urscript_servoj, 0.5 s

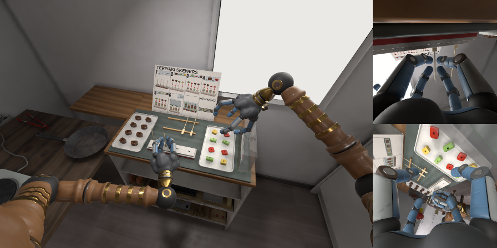R joints 47 62 -71 101 83 -85 -115, 719 -111 191, 9 54 -84, -95 29 9, 112, tips 0 -66 179, 66 0 179, 0 66 178, -66 0 178. L joints 57 55 -133 122 -49 -96 54, 641 182 95, 97 22 -4, -19 70 -69, 22, tips 0 21 179, 20 0 179, 0 -21 179, -20 0 179. Torso joints 352. Base. Head 7 45. Camera 118 10 760, 70 9 -71, 12 -99 0
servoj([0.8171, 1.0883, -1.2378, 1.7619, 1.4515, -1.4749, -2.0006]) # right
rq_move(109) # right
set_thumb([0.000, -0.066, 0.179]) # right
set_index([0.066, 0.000, 0.179]) # right
set_middle([0.000, 0.066, 0.178]) # right
set_ring([-0.066, 0.000, 0.178]) # right
servoj([0.9947, 0.9533, -2.3186, 2.1309, -0.8634, -1.6825, 0.9356]) # left
rq_move(227) # left
set_thumb([0.000, 0.021, 0.179]) # left
set_index([0.020, 0.000, 0.179]) # left
set_middle([0.000, -0.021, 0.179]) # left
set_ring([-0.020, 0.000, 0.179]) # left
set_torso([0.352])
set_base([0.000, 0.000, 0.0000])
set_head([0.1214, 0.7788])

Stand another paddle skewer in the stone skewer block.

servoj([0.8165, 1.0884, -1.2378, 1.7606, 1.4516, -1.4748, -2.0013]) # right
set_thumb([0.000, -0.065, 0.179]) # right
set_index([0.066, 0.000, 0.178]) # right
servoj([0.9629, 0.9198, -2.1647, 2.3192, -0.5748, -1.7033, 0.7216]) # left
set_base([0.000, 0.000, 0.0005])
